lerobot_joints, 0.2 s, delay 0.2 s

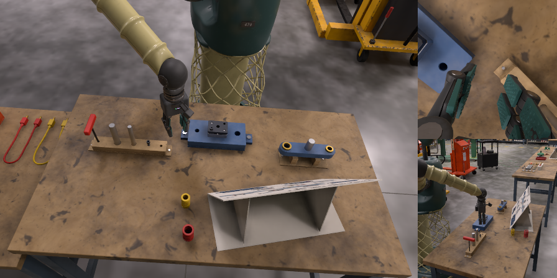R joints 138 50 27 117 108 58 28, 644 -337 977, 1 1 -100, 30 -96 0, 44. Torso joints 665. Camera 1292 -349 1744, -60 12 -79, 13 99 6
{"j1.pos": 138.1, "j2.pos": 50.2, "j3.pos": 27.0, "j4.pos": 117.3, "j5.pos": 108.1, "j6.pos": 58.3, "j7.pos": 28.4, "grip.pos": 39, "t1.pos": 664.6}

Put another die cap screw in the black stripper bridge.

{"j1.pos": 136.9, "j2.pos": 57.7, "j3.pos": 27.8, "j4.pos": 113.9, "j5.pos": 104.5, "j6.pos": 63.1, "j7.pos": -17.7, "grip.pos": 39, "t1.pos": 664.6}
